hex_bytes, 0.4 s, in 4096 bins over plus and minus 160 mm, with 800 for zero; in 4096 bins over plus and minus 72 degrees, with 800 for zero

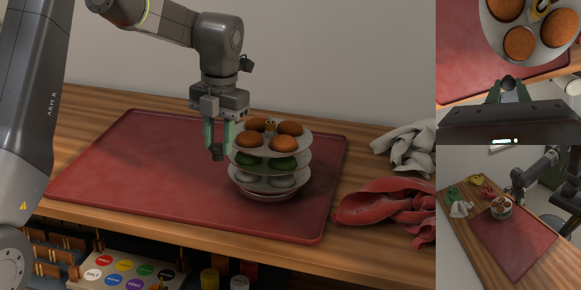R -4 556 1044, -2 100 -3, 84 0 -54, 32. Base. Camera 702, 0 47 88, 100 1 0

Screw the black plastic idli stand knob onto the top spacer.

A839465767DE7FC4DDCC3800800800
